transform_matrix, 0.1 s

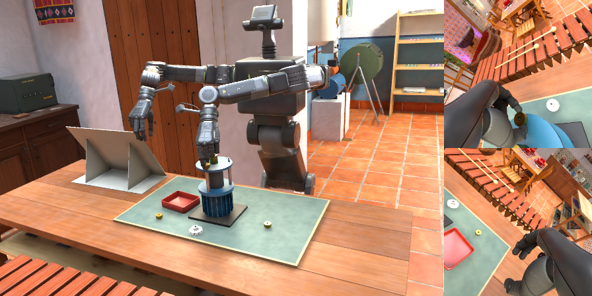R 534 -308 1115, 0 0 -100, 99 15 0, 41, tips 15 19 124, 24 75 126, 6 74 125, -10 40 66, -22 39 59. L 615 0 1070, 0 0 -100, -93 -37 0, 13, tips 13 -28 124, 16 -66 126, 6 -45 63, -11 -43 56, -22 -42 51. Base. Camera 1572 613 1519, -82 -47 -33, -47 88 -7
right matrix: -0.150 0.989 0.001 0.534 0.989 0.150 0.004 -0.308 0.004 0.002 -1.000 1.115; gripper: 0.041; thumb: 0.015 0.019 0.124; index: 0.024 0.075 0.126; middle: 0.006 0.074 0.125; ring: -0.010 0.040 0.066; little: -0.022 0.039 0.059
left matrix: 0.371 -0.929 0.001 0.615 -0.929 -0.371 0.001 0.000 0.000 -0.001 -1.000 1.070; gripper: 0.013; thumb: 0.013 -0.028 0.124; index: 0.016 -0.066 0.126; middle: 0.006 -0.045 0.063; ring: -0.011 -0.043 0.056; little: -0.022 -0.042 0.051
base: 0.000 0.000 0.000

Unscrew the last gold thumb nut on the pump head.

right matrix: -0.150 0.989 0.001 0.533 0.989 0.150 0.004 -0.307 0.003 0.002 -1.000 1.116; index: 0.024 0.074 0.126; little: -0.021 0.039 0.059
left matrix: -0.114 -0.993 -0.001 0.615 -0.993 0.114 0.002 0.002 -0.002 0.001 -1.000 1.071; gripper: 0.016; thumb: 0.012 -0.025 0.124; index: 0.016 -0.067 0.126
